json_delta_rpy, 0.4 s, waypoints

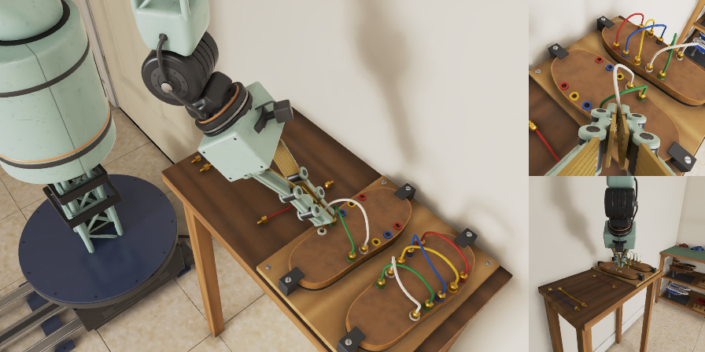R 217 -700 92, 36 -51 -78, -82 -58 0, 2. Base. Camera -177 -1022 760, 42 50 -75, 76 -65 0

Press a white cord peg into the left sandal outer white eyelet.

{"arm": {"position": {"x": -0.2, "y": 1.6, "z": -9.2}, "rotation": {"roll": 0.9, "pitch": 0.1, "yaw": -0.1}, "grip": 0.00}, "base": {"forward": 0.8, "left": 0.4, "turn_left": 0.0}}
